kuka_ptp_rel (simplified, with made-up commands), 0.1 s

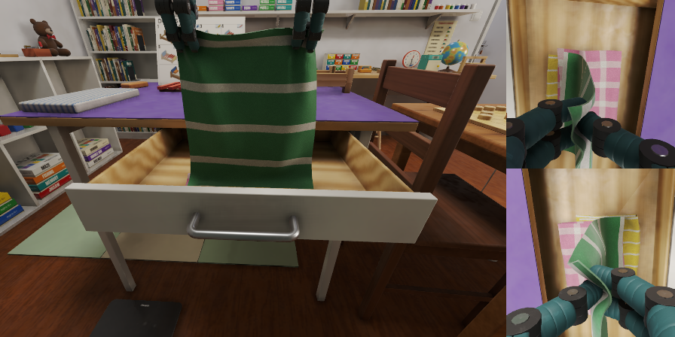R joints 130 48 -85 85 103 -87 -115, 564 -53 938, 9 0 -100, -100 0 -9, 0, tips 0 1 144, 12 7 148, -12 9 143. L joints 133 59 -92 93 -74 83 61, 559 124 936, 8 0 -100, 100 1 8, 0, tips 0 -2 143, 12 -10 145, -12 -11 145. Torso joints 369. Base. Head 3 29. Camera 184 4 917, 88 4 -48, 5 -100 0

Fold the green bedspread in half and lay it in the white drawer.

R: PTP_REL {A1 -0.57, A2 -0.57, A3 -0.13, A4 -1.33, A5 -0.42, A6 0.30, A7 -0.89}
L: PTP_REL {A1 -0.58, A2 -0.62, A3 -0.13, A4 -1.25, A5 -0.31, A6 -0.32, A7 -0.73}
